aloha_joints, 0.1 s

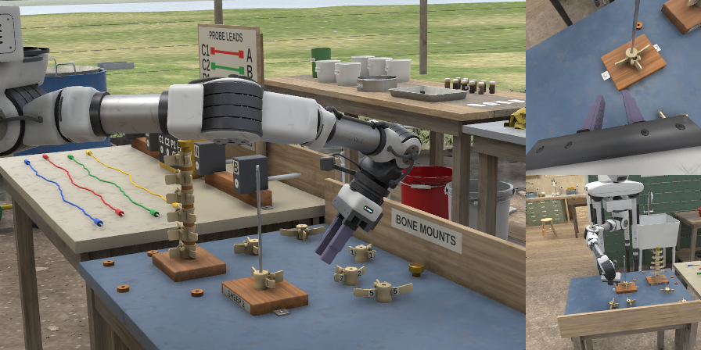R joints 51 94 -110 66 122 -103 34, 718 -173 99, -53 22 -82, 39 92 0, 32. Torso joints 665. Base. Camera -126 -1349 546, 51 83 -21, 85 -53 -3
[0.897, 1.638, -1.924, 1.150, 2.127, -1.795, 0.594, 0.29, 0.665, 0.000, 0.000, 0.000]

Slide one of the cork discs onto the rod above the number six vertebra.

[1.009, 1.651, -1.931, 1.179, 2.205, -1.771, 0.706, 0.36, 0.665, 0.000, 0.000, 0.000]
